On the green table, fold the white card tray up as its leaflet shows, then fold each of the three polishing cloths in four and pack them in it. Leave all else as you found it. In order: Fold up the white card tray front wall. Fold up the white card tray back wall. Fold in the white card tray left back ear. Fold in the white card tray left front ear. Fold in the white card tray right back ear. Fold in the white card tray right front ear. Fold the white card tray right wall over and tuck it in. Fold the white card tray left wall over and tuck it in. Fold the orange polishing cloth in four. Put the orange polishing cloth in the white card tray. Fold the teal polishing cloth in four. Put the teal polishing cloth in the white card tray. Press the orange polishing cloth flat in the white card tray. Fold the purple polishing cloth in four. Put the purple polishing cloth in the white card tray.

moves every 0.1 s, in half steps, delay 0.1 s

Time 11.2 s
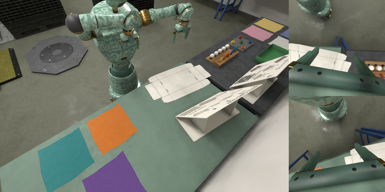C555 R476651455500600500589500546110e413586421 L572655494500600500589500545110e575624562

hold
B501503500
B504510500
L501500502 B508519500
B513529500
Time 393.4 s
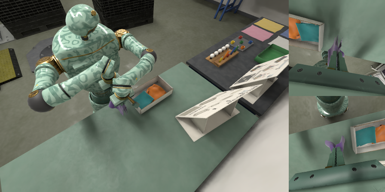C555 R461657362500600500579500561002e399611320 L474656346485597519421500438005e508620397

B500549501
B500542501
B499535500
B499527500
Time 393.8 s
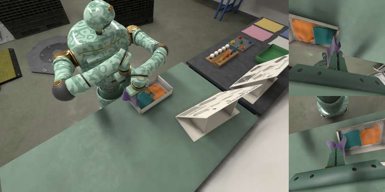C555 R478657375500600500579500561002e417611333 L490657358485597519421500438005e525620411

R496498500 B500517500
B500507500
hold
hold
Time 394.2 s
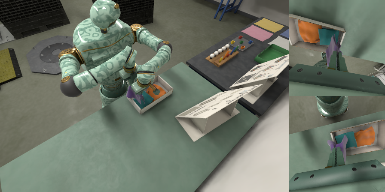C555 R482657379500600500579500561002e423611338 L495657362485597519421500438005e531620416

hold
hold
hold
hold
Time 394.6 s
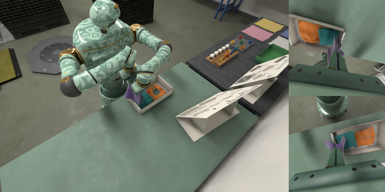C555 R482657379500600500579500561002e423611338 L495656362485597519421500438005e531620416

hold
hold
hold
hold
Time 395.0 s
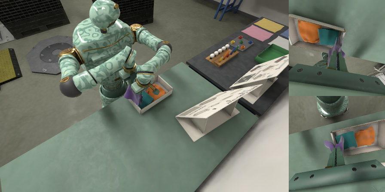C555 R482657379500600500579500561002e423611338 L495656362485597519421500438005e531620416

hold
R494500499 L494500499
R489502493 L489500493
R481502488 L483502487
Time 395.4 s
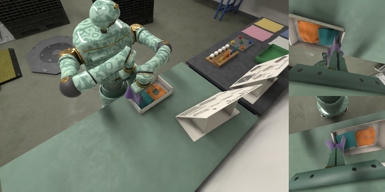C555 R482657378500600500579500561002e422611337 L494657362485597519421500438005e531620416

R477502486 L477504486
R473504484 L473504484
R472504482 L471504480
R471504480 L470504479
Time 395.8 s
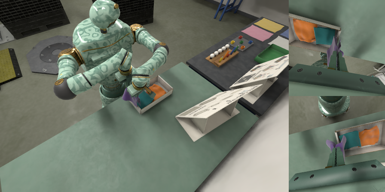C555 R477658375500600500579500561002e417612335 L489657358485597520421500438005e526620413

R471506480 L469504482
R469506482 L469504482
R469504482e466512488 L471506480
R472506482e470512490 L472508482
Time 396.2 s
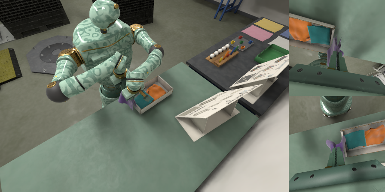C555 R470659370500600500579500561002e410614332 L483659354485597520421500438005e519621409

R476508484e473514491 L475510483
R481514488 L480514487
R486520492 L486520492
R492526495 L493526497
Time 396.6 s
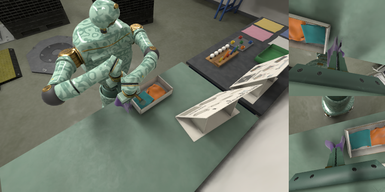C555 R465662367500600500579500561002e404617330 L478662350485597520421500438005e512622406

R497530499 L497530499
R501532502 L501532502
R503532505 L505530504
R508528509498500501500 L510528508498500501500
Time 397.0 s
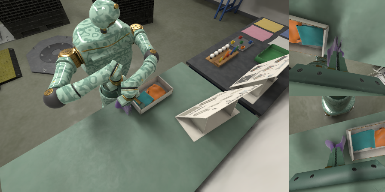C555 R465669367500600500579500561002e403622330 L477668350485597519421500438005e512627405

R512524511498500504500 L513524513497500502500
R519518514496500505500 L520518516496500505500
R523514518496500505500 L521514518497500507500
R525512520496500505500 L523514518496500505500
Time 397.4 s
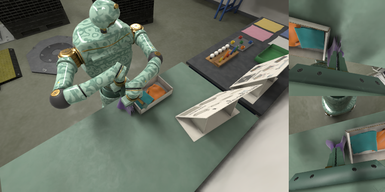C555 R468674369497600498579504561002e408624330 L481673353482597517421497438005e518632408

R522512519496500505500e541506512 L525514520496500505500
R525512520495500503500 L526512522496500505500
R525510520496500505500 L525510520497500507500
R525508520494500506500 L525506520495500508500
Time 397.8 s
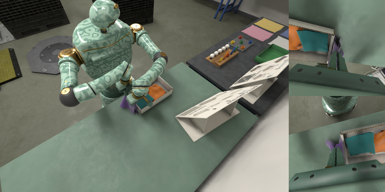C555 R474677373493600495579508561002e417624333 L486677357479597514421492439005e527637413

R525506520494500506500 L526506522495500508500
R526506522494500506500 L526506522495500508500
R526506522495500508500 L526506522495500508500
R526504522494500506500 L526504522494500506500
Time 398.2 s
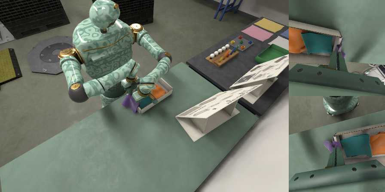C555 R479679378488599491578515560002e427622338 L492678361473596510422485439005e535641419

R526504522493500507500 L526504522493500507500
R526504522494500506500 L525504520494500509500
R526504522495500508500e540502529 L526506522495500508500
R525506520495500508500 L525506520495500508500
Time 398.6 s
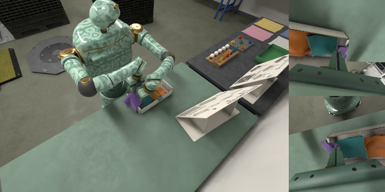C555 R485680382483598487577522560002e436620344 L498679365468595506423478440005e542645426

R525508520494500506500 L525508520495500508500
R525508520493500507500 L525508520495500508500
R523510518493500507500 L525512520495500508500
R523514518494500506500 L523514518493500507500
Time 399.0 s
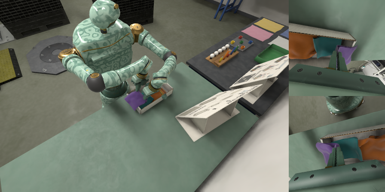C555 R491682386476596483576529558002e445620351 L503681370463593502425471441005e547650433

R522516519494500506500 L522516519494500509500
R522516519494498506500 L522516519495500508500
R521516518494498506500 L522516519495500508500
R521518518495500508500 L521518518494500509500
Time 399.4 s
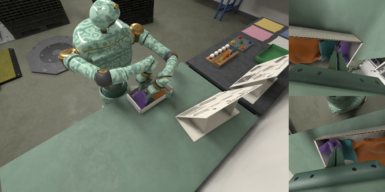C555 R496685390472593478574536557002e452621359 L508685374458591499426465442004e550655440

R520520516494500506500 L520520516494500509500
R519522514494500506500 L517522515494500506500
R515524512496500505500 L515524512
R511524510497500502500e514526522 L511524510498500504500
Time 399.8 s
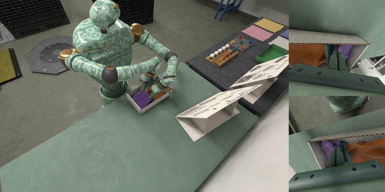C555 R500690393467591475572542556002e458624367 L512690377453588495428459444004e552660447

R508520509498500501500 L507520507498500504500e494524516
R506516506498500501500 L506516506
R503512505 L503512505498500501500
hold
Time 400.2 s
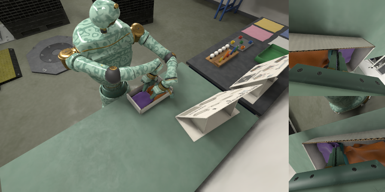C555 R502695395465590474571543555002e460628371 L514694378452587494429457444004e551665450

hold
L500498500
R500500500
hold
hold
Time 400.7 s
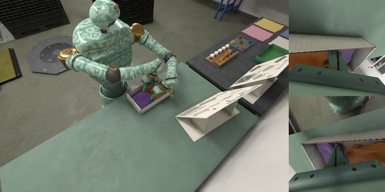C555 R502695395466590474571543555002e461629372 L515694378451587494429456444004e551665451

R498498501
R498498501500500500511 L498498501500500500510
R501496502 L499496503500500500509
R502494503500500500511 L502494503500500500518
R505492504501500497500 L505492504501500497500
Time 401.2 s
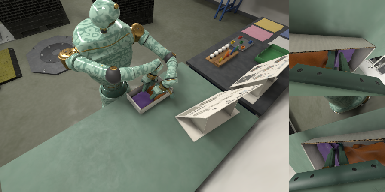C555 R502695395465590474571543555013e461629372 L515694379451587494429456444013e551665451

R507492507502500496500 L507492507504500495503
R511494510506500491500 L511494510506500491500
R515496512509500487500 L515496512509500487500
R516494514512500485500 L516494514512500485500
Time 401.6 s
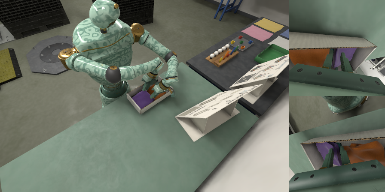C555 R504693396469592476573540556021e460628372 L516693380455589496428460443024e552663451

R515488512513500483504 L515488512513500483500
R510480508514500481500 L511480507514500481500
R506480506512500485500 L506478506512500485503
R502488503506500491500 L502486503506500491500
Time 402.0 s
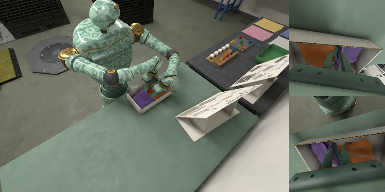C555 R507691399480597485577525559025e458629367 L520691382466594504424475440024e554656448

hold
hold
hold
hold
hold
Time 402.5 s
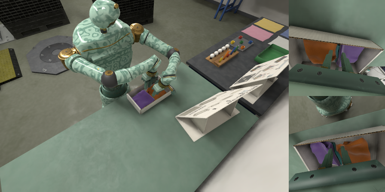C555 R507690399484598488577520560025e457629365 L520689383469595507423479440027e554653447

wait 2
R497492499501500497503 L497494499502500499500
R497486499504500495505 L497486499504500495504
R497480499507500493500 L497478499506500491500
R497474499508500490505e485500476 L496472498508500490504
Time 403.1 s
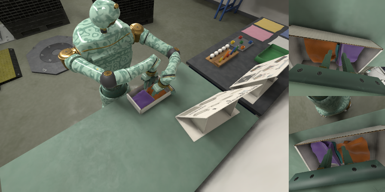C555 R507688399486598489578517560030e456628363 L520687382471595509423482439031e554651446

R494468499509500487500 L497468495509500487500
R490464499509500487508 L496464490508500486509
R486462500505500490500 L496462486501500487500
R483462499500500493509 L497462481497500488509
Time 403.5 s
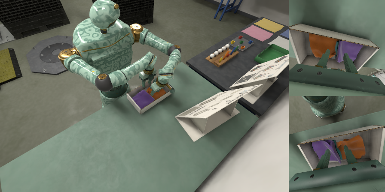C555 R506681398495600495579507561043e451627357 L519680381480597514421493439044e554643440

R480462498500500496500 L497462476495500489500
R477464498500500496509 L496464474494500490508
R475464497498500494500 L495464473494500490500
R477464498498500494506 L497464473494500490506
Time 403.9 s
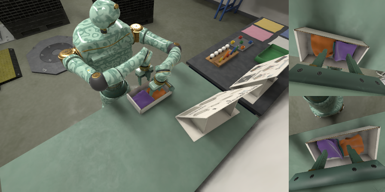C555 R501673398500600495579503561061e447621353 L518673375488599510421497439061e551635436

R480466498500500496500e481484486 L497468476495502492500
R483472499501500497500 L497474481496500493503
R487480501501500497500 L499480487496500493500
R491486501 L499486491
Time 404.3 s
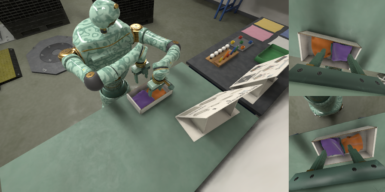C555 R497666397504600495579500561067e443617350 L518666370494600507421500439070e548630431

hold
R497498499500500500503
hold
R500498500 L498498501
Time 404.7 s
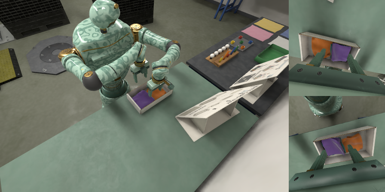C555 R496665397504600495579500561067e442615350 L518665369496600506421500439070e548628431

hold
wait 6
R499500503
hold
hold
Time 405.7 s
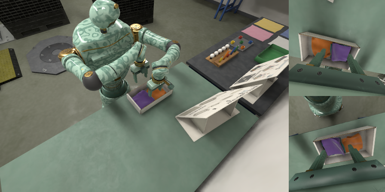C555 R497665397504600495579500561070e442615350 L518665369496600506421500439070e548628431

hold
R493496497 L506496506499494498500
R486494492500498500500 L512490511499488498500
R477490486501496502500 L521484518499482498500
R472486482501494502500 L527482521499476498500
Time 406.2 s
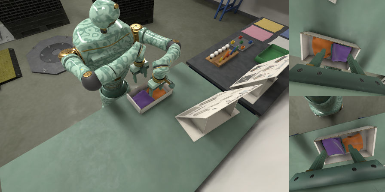C555 R495665397504600495579500561070e441615349 L519664370496600505423500436070e549627432

R468484480501494502500 L532478525498470497500
R464484478502492503500 L537476529498468497500
R462484477502492503500e465500475 L538476530498466497500
R461484475501494502500 L538476530499466498500
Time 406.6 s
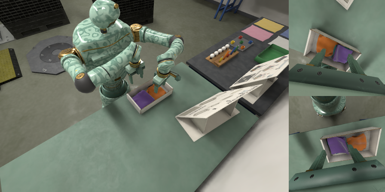C555 R489662392503600496576500565070e434613344 L526660376497600503438501421070e553623439

R462484474502494503500 L535476530499468498500
R463482476502494503500 L536476531498468497500
R462482477502492503500 L535476532498466497500
R462484477502492503500 L533478533499466498500e513486539
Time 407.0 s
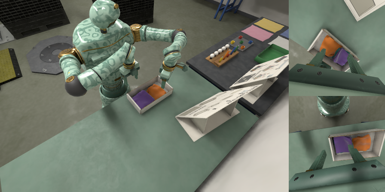C555 R481658386502600498572500569070e426612339 L534655382498600501460500408070e557618448

R463486476501494502500 L529480534501468497500
R465484475501494502500 L524484537501468497500
R462484474501494502500e460500485 L520484542500466500500
R462484474501494502500e461502487 L516486544500466500500
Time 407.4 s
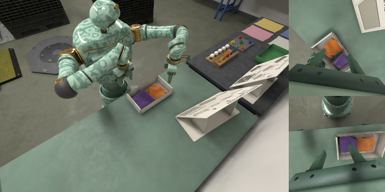C555 R473655381501600500569500573070e417611335 L541651389500600500484500401070e560614457

R466486472499494503500 L514488545500468500500
R466486472499494503500 L513488546500468500500
R465486475500496500500 L513490546502466499500
R464484473500496500500 L513490546502466499500
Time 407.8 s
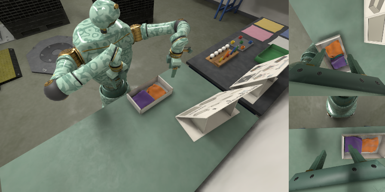C555 R465652375500600500565500576070e408611333 L544649399500600499509499400070e561611467

R465486470500494500500 L510490546501468502500
R467486471498494501500 L510488546501468502500
R466486472499496503500e459502495 L513488546500468500500
R466486472500496500500e460506497 L513490546500468500500
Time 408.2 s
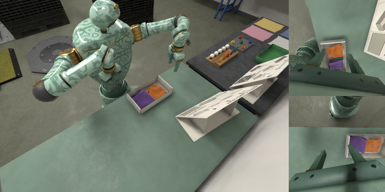C555 R458649369501600500562500578070e397610331 L547647409500600500534500406070e562609478

R466486472500494500500 L511490547502466499500
R466486472 L511490547502466499500
R466486472498496501500 L513490546501468502500
R466486472500494500500e451490505 L513488546501468502500
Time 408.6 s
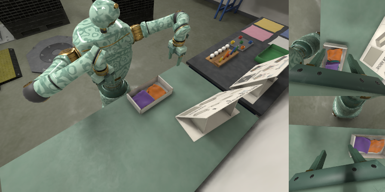C555 R450646362501600500559500581070e388611331 L550645419501600500557499418070e561608488

R465486470500494500500 L511488547500466500500
R466486472500496500500e445470518 L512490545502468499500
R471488476498496501500e450460522 L511490540502472499500
R475488480498496501500e462470519 L507492533500476500500
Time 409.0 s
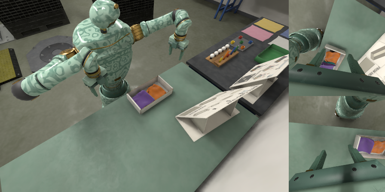C555 R443643356501600500556499583070e376608333 L553643429500600500575500434070e559609498

R481492486e473482513 L506494525500482500500e490494525
R486494490500498500500e480488510 L505496518501488502500e490488518
Re490494506 L502496511500494500500e495492510
R497498499
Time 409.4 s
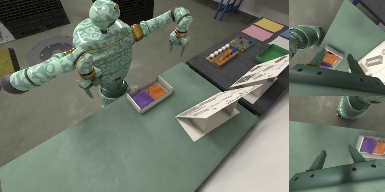C555 R439641352500600500554500584070e370603336 L554641434500600500584500445070e558608503

L500500500
hold
hold
hold
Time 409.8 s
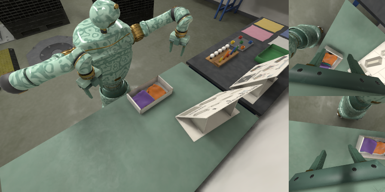C555 R438641352500600500554500584070e369603336 L554641435500600500584500446070e557608504

hold
hold
hold
hold
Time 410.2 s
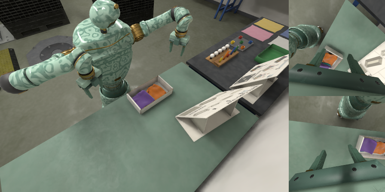C555 R438641352500600499554500584070e369603336 L554641435500600500584500446070e557608504

hold
hold
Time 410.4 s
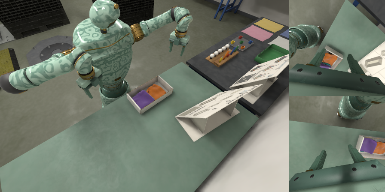C555 R438641352500600499554500584070e369603336 L554641435500600500584500446070e557608504

hold
hold
hold
hold
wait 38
done
